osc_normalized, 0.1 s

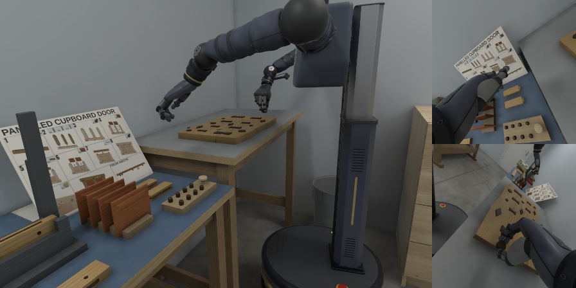R 286 -282 906, 1 5 -100, 26 97 5, 18, tips 15 30 124, 24 63 125, 6 64 125, -10 41 57, -22 41 51. L 466 385 973, 0 0 -100, -100 0 0, 0, tips 64 -96 80, 23 -81 105, 5 -84 111, -13 -78 106, -32 -69 91. Base. Camera 92 1173 1133, 30 -91 -27, -95 -30 -5

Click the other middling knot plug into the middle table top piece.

[0.065, 0.134, 0.003, 0.000, 0.000, 0.000, 0.93, 0.000, 0.000, 0.000, 0.000, 0.000, 0.000, 0.000, 0.000, 0.000, 0.000, 0.000, 0.000, 0.000, 0.000, 0.000, 0.000, 0.000, 0.000, 0.000, 0.000, 0.000, 1.00, 0.000, 0.000, 0.000, 0.000, 0.000, 0.000, 0.000, 0.000, 0.000, 0.000, 0.000, 0.000, 0.000, 0.000, 0.000, 0.000, 0.000, 0.000]
